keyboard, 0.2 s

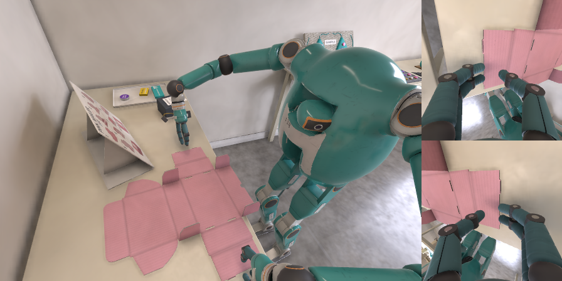R -87 646 728, 19 88 -44, -34 48 81, 23, tips 0 -21 146, 12 19 146, -12 20 146. L 129 647 215, -18 88 43, -33 -47 82, 24, tips 0 21 146, 12 -20 146, -12 -20 147. Base. Camera 699, 3 66 75, 100 -4 0

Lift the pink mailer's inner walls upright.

R> f18 s1 L> f18 w1
